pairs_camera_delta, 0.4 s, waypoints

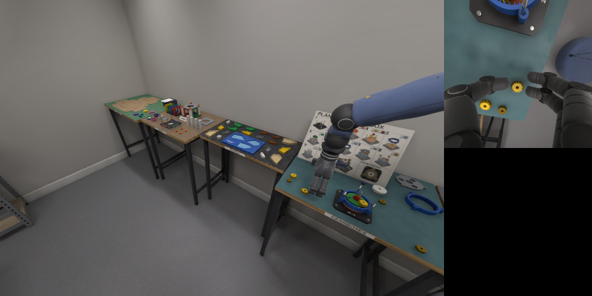R 432 186 736, 1 84 55, -48 48 -73, 30, tips 0 -27 159, 15 25 160, -15 25 160. Base. Camera 614, 0 -83 -56

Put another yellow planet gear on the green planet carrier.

position x=-27 y=+5 z=+22 rotation rx=+0.5 ry=-5.6 rz=-2.9 thumb thumb_x=+0 thumb_y=+0 thumb_z=+0 index index_x=+0 index_y=+0 index_z=+0 middle middle_x=+0 middle_y=+0 middle_z=+0 | base forward=+0 left=+0 turn_left=+0.0
